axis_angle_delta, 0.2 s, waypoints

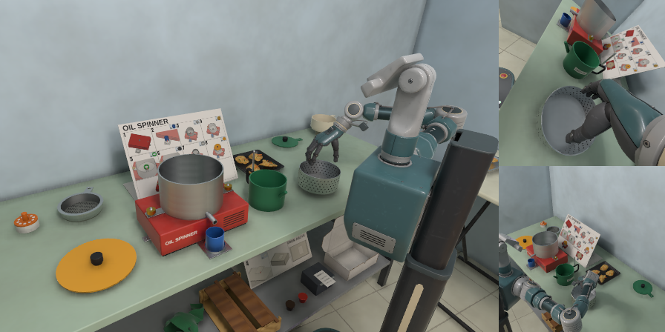R 355 -328 908, -1 0 -100, 58 81 0, 93, tips 15 -7 124, 21 101 125, 4 101 125, -13 102 122, -28 101 104. Base. Camera -85 820 1488, 50 -73 -46, -80 -59 6

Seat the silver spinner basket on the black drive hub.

position: 0.1 -0.2 -4.1; rotation: -0.40 -0.91 -0.13 0.2; gripper: 9.4; thumb: 0.0 -0.1 0.0; index: 0.0 0.0 0.0; middle: 0.0 0.0 0.0; ring: 0.0 0.0 0.0; little: 0.0 0.0 0.0
base: 0.0 0.0 0.0
